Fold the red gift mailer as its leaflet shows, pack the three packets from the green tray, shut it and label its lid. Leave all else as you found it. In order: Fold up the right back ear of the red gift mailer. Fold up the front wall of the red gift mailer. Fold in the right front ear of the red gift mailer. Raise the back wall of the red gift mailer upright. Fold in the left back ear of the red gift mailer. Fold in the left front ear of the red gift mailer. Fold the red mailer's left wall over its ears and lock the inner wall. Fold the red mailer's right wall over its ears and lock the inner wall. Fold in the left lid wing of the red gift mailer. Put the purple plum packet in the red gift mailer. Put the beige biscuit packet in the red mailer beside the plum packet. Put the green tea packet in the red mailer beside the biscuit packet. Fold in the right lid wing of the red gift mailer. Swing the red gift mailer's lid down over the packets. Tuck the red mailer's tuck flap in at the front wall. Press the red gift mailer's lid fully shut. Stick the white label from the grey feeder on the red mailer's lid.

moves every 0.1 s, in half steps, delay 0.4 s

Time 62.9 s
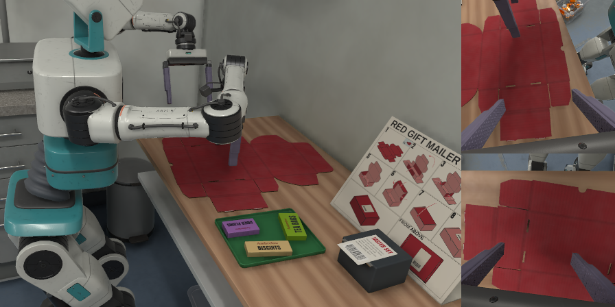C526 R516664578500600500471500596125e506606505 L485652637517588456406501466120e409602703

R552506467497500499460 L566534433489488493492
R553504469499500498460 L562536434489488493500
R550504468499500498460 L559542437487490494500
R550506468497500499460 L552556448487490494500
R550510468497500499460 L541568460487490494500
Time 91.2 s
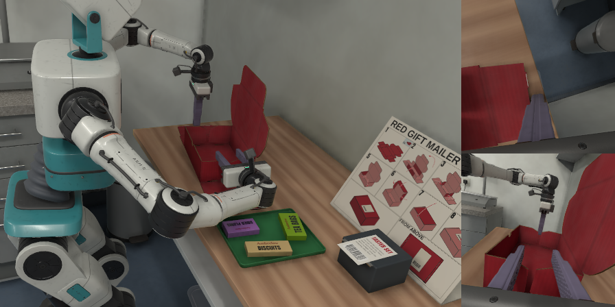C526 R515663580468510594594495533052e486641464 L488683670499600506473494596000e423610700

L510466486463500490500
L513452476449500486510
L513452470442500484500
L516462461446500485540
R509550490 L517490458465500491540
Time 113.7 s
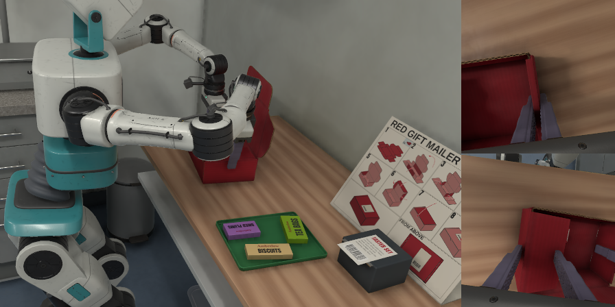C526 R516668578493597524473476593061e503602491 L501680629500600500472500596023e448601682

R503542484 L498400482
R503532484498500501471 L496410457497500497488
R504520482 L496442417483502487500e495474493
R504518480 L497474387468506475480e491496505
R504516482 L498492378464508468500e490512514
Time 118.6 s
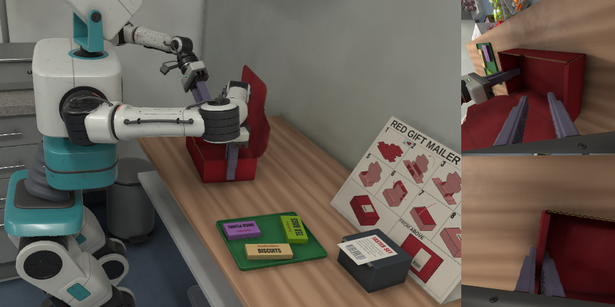C526 R518679573501600500472500596009e505603499 L500653627545563437463578551038e403614705

L500492572445476536500
L518494566444480539500e513504502
L540496556444482539500
L561498542444486539500
L571502528444490540503
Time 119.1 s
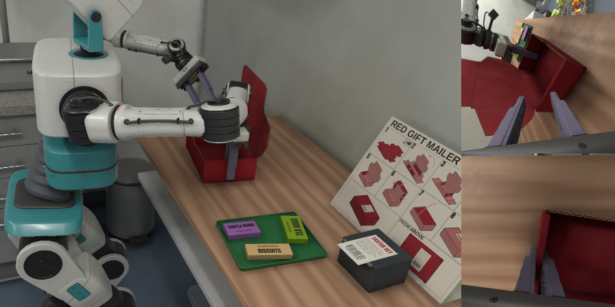C526 R518679573501600500472500596009e505603499 L498651647548541423432573496048e391618705

L579502519445492542500
L580502512447494542500
L580502491452496538500
L574502470462498530500
L557504457479500518500e553514475
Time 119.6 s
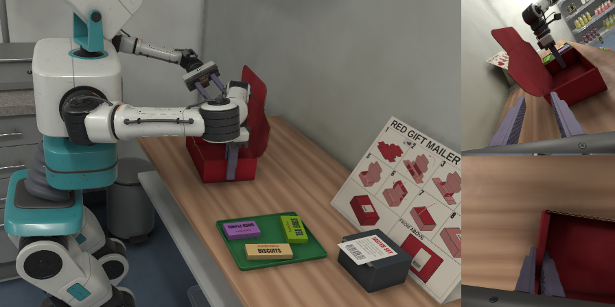C526 R518679573501600500472500596009e505603499 L511650657547518414415535461048e409624703

L530502453e526500491
L487500458500504500500
L451500462500510500500
L447502457500522500500
L460500440500532500500
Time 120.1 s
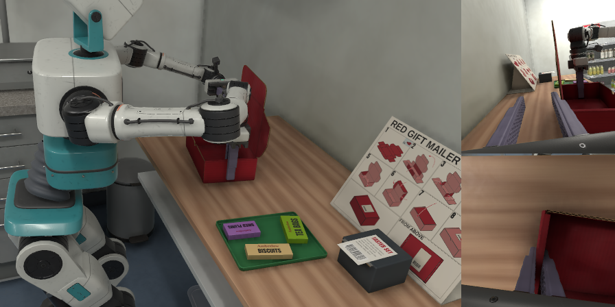C526 R518679573501600500472500596009e505603499 L528650651545500411411496455051e427629697

L482500424500524500500
L500500422500510500500
L521502427e523502488
L534502433498502501472e538498481
L530504452e530502483
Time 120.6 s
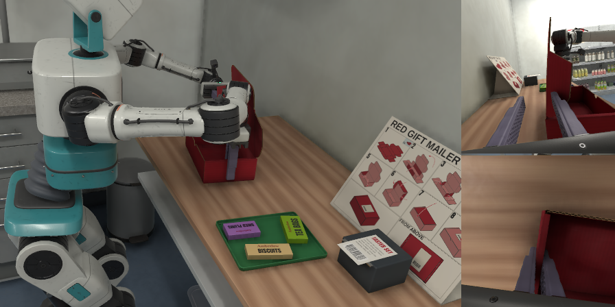C526 R518679573501600501472499596009e505603499 L518650638530500405405497470051e427629697

L517504477500498500460
L508504493502498499460
L506502500502500499463
hold
hold
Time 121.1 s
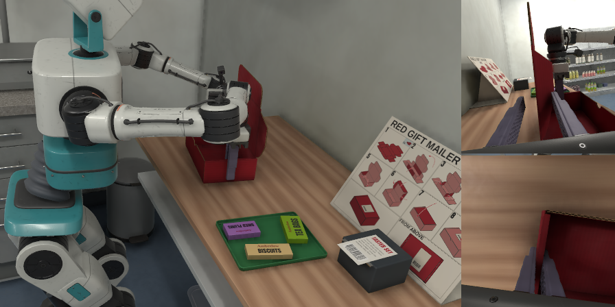C526 R518679573501600500472500596009e505603499 L523650622528499404404497472037e433630694

hold
hold
hold
hold
hold
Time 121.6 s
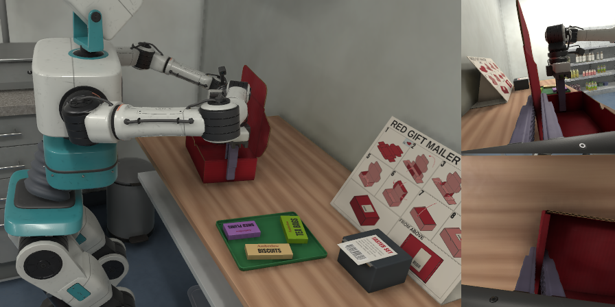C526 R518679573501600500472500596009e505603499 L523650622527500404404497473009e433629693

hold
R499512498501500502519
R502504499
hold
R500494500 L503502501500498500500
R500456500 L500502500
R501416497e490456495
R502402482
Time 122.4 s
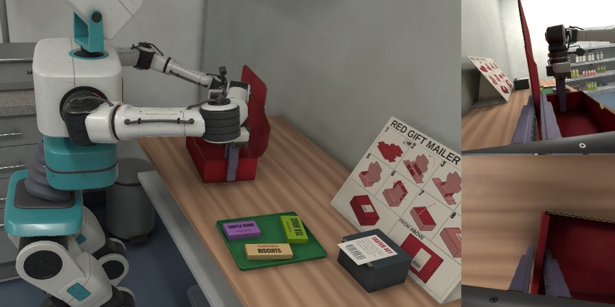C526 R518680573500600500472500596028e505603499 L524650622528500404404497472009e433629694

R501412461
R503444429
R506474401498500501523
R509496387
R511504386500498500540e459514406
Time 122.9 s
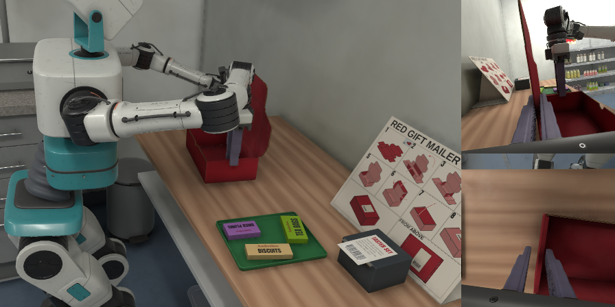C526 R518659567500600500472500596028e502594495 L524650622528500404404497472008e433630694

R513508392500498500540
R516510395498498501540
R518512399498500501526
R517512401498500501500
R517516401
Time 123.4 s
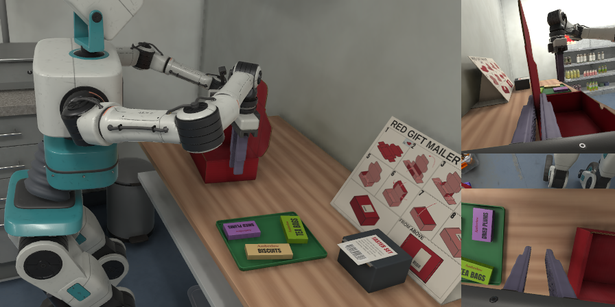C526 R520658540501600501471499596048e492597470 L524650622528500404404497472008e433629694

R515522408
R511532433
R507536464
R504526486
hold
